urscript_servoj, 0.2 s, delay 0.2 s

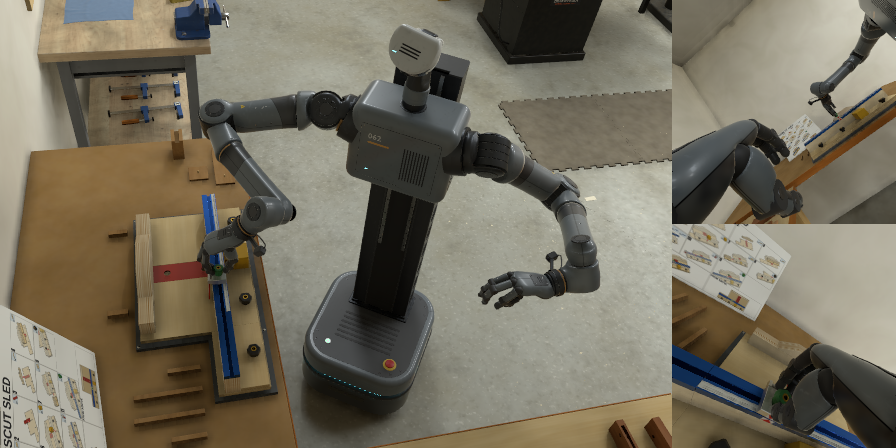R joints 44 76 -54 127 45 -105 122, 521 -318 142, 2 -3 -100, 42 -91 3, 19, tips 16 29 123, 25 63 125, 6 66 125, -14 43 56. L joints -36 45 45 127 133 -69 -61, 368 343 206, 38 -55 -74, -43 61 -67, 49, tips 17 -14 123, 27 -79 124, 6 -79 124, -13 -40 67. Torso joints 651. Base. Camera 1444 260 1454, -66 -20 -72, -37 92 8
servoj([0.7679, 1.3280, -0.9496, 2.2196, 0.7865, -1.8411, 2.1358]) # right
rq_move(206) # right
set_thumb([0.016, 0.029, 0.123]) # right
set_index([0.025, 0.063, 0.125]) # right
set_middle([0.006, 0.066, 0.125]) # right
set_ring([-0.014, 0.043, 0.056]) # right
servoj([-0.6356, 0.7868, 0.7898, 2.2219, 2.3130, -1.2030, -1.0731]) # left
rq_move(126) # left
set_thumb([0.017, -0.014, 0.123]) # left
set_index([0.027, -0.079, 0.124]) # left
set_middle([0.006, -0.079, 0.124]) # left
set_ring([-0.013, -0.040, 0.067]) # left
set_torso([0.651])
set_base([0.000, 0.000, 0.0000])

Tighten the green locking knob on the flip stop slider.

servoj([0.7577, 1.3597, -0.9444, 2.2394, 0.7835, -1.7904, 2.0668]) # right
rq_move(200) # right
set_thumb([0.016, 0.028, 0.123]) # right
set_index([0.025, 0.064, 0.125]) # right
set_middle([0.006, 0.067, 0.125]) # right
set_ring([-0.013, 0.042, 0.057]) # right
servoj([-0.6366, 0.7852, 0.7908, 2.2228, 2.3134, -1.2037, -1.0742]) # left
set_index([0.026, -0.079, 0.125]) # left
set_base([0.000, 0.000, -0.0002])
